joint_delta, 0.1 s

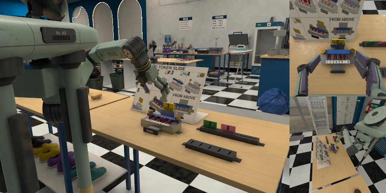R joints -14 113 58 133 86 101 -98, 478 -310 183, 52 -24 -82, -42 -91 0, 95. Torso joints 573. Base. Camera -450 -497 415, 94 24 -26, 25 -97 -3

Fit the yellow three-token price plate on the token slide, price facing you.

R500501497500494502499500 B500500500
